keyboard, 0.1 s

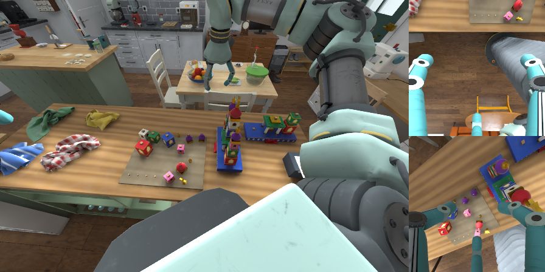R 43 278 528, -3 99 11, 41 11 -91, 75, tips 0 -45 147, 39 23 146, -40 23 147. L -384 138 120, 0 100 0, 90 0 44, 142, tips 0 82 147, 71 -41 147, -71 -41 147. Base. Head -26 49. Camera 670, 0 76 65, 100 0 0

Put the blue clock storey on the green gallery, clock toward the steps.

R> a18 f15 s2 q1
